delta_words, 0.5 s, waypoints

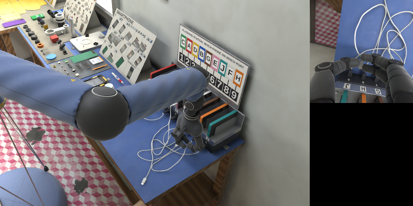R 147 940 802, -1 100 4, -74 -3 68, 2, tips 0 -14 159, 15 7 160, -15 13 160. Base. Camera 1001, 1 66 75, 100 -1 0

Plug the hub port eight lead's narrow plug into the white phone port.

R up 5 near 1 cw 1 close 2t500508496i500492496m500492496 B500500500
